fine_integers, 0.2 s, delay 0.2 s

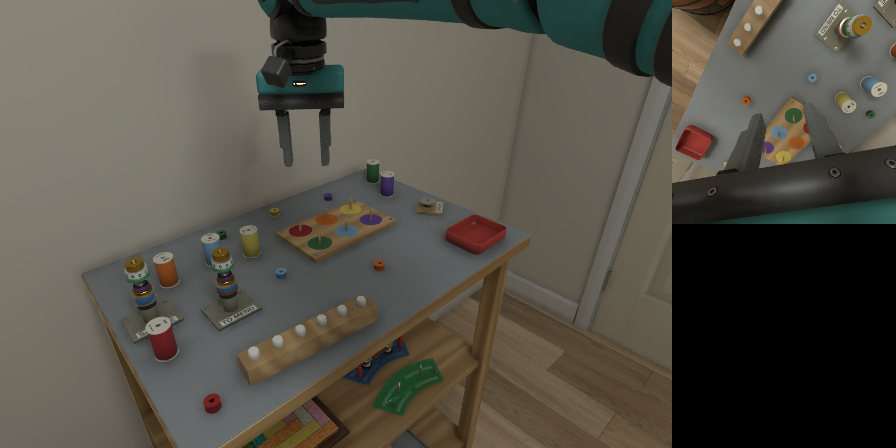R 656 -137 234, 0 0 -100, 67 74 0, 42. Camera 182 214 456, 66 -56 -50, -66 -75 -3
65623,-13653,23435,11356,29279,-67,4169

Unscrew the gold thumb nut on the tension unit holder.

67224,-8390,20339,21812,22588,-10,4169
